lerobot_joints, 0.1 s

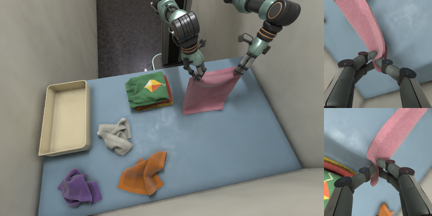R joints 28 -12 84 6 -102 -35, 588 -86 203, 16 30 -94, 72 61 32, 0, tips 0 -12 145, 12 5 148, -12 6 146. L joints 27 -9 87 9 -99 -39, 598 109 203, 24 -30 -92, -67 64 -38, 0, tips 0 3 145, 12 -9 148, -12 -10 146. Torso joints 801. Base. Camera 951 -309 760, -39 8 -92, 19 98 0
{"right_j1.pos": 28.5, "right_j2.pos": -12.2, "right_j3.pos": 84.4, "right_j4.pos": 6.2, "right_j5.pos": -102.1, "right_j6.pos": -34.8, "right_grip.pos": 0, "right_thumb_x.pos": 0.0, "right_thumb_y.pos": -12.1, "right_thumb_z.pos": 145.4, "right_index_x.pos": 11.5, "right_index_y.pos": 4.7, "right_index_z.pos": 147.7, "right_middle_x.pos": -11.5, "right_middle_y.pos": 6.1, "right_middle_z.pos": 145.6, "left_j1.pos": 26.6, "left_j2.pos": -9.1, "left_j3.pos": 87.3, "left_j4.pos": 8.9, "left_j5.pos": -98.8, "left_j6.pos": -38.8, "left_grip.pos": 0, "left_thumb_x.pos": 0.0, "left_thumb_y.pos": 3.4, "left_thumb_z.pos": 144.6, "left_index_x.pos": 11.5, "left_index_y.pos": -9.1, "left_index_z.pos": 147.5, "left_middle_x.pos": -11.5, "left_middle_y.pos": -10.5, "left_middle_z.pos": 146.2, "t1.pos": 801.0, "forward.pos": 0.0, "left.pos": 0.0, "turn_left.pos": 0.0}

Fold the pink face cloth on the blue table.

{"right_j1.pos": 29.2, "right_j2.pos": -11.8, "right_j3.pos": 88.2, "right_j4.pos": 7.6, "right_j5.pos": -105.4, "right_j6.pos": -35.2, "right_grip.pos": 0, "right_thumb_x.pos": 0.0, "right_thumb_y.pos": 17.6, "right_thumb_z.pos": 127.2, "right_index_x.pos": 11.5, "right_index_y.pos": -21.8, "right_index_z.pos": 132.0, "right_middle_x.pos": -11.5, "right_middle_y.pos": -14.8, "right_middle_z.pos": 134.7, "left_j1.pos": 27.9, "left_j2.pos": -9.7, "left_j3.pos": 90.3, "left_j4.pos": 8.9, "left_j5.pos": -103.3, "left_j6.pos": -37.9, "left_grip.pos": 0, "left_thumb_x.pos": 0.0, "left_thumb_y.pos": -24.6, "left_thumb_z.pos": 125.4, "left_index_x.pos": 11.5, "left_index_y.pos": 18.1, "left_index_z.pos": 132.9, "left_middle_x.pos": -11.5, "left_middle_y.pos": 11.8, "left_middle_z.pos": 134.5, "t1.pos": 801.0, "forward.pos": 0.0, "left.pos": 0.0, "turn_left.pos": 0.0}
